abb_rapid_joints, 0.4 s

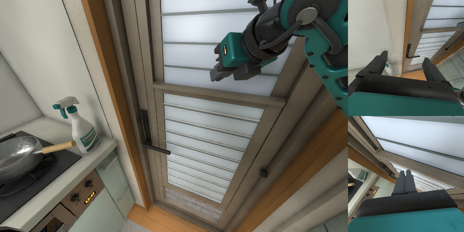R joints 81 11 -47 108 -129 96 42, 482 48 387, 63 47 -61, 57 -82 -4, 5. L joints 103 122 -47 107 -55 87 -20, 241 495 463, 83 -24 -51, -32 -95 -7, 94. Torso joints 234. Camera 123 32 478, 78 30 -55, 36 -93 0
T_ROB_R: MoveAbsJ [80.7,10.7,-46.9,108.0,-128.8,96.1,42.4], vmax, fine, tool0;
T_ROB_R: g_MoveTo 5.2;
T_ROB_L: MoveAbsJ [103.3,121.6,-47.4,107.2,-54.8,87.4,-20.4], vmax, fine, tool0;
T_ROB_L: g_MoveTo 94.0;
Set_torso [234.1];

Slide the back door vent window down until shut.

T_ROB_R: MoveAbsJ [81.3,5.4,-53.7,94.4,-138.6,92.8,44.0], vmax, fine, tool0;
T_ROB_R: g_MoveTo 0.1;
T_ROB_L: MoveAbsJ [103.2,121.5,-47.3,107.1,-54.8,87.5,-20.3], vmax, fine, tool0;
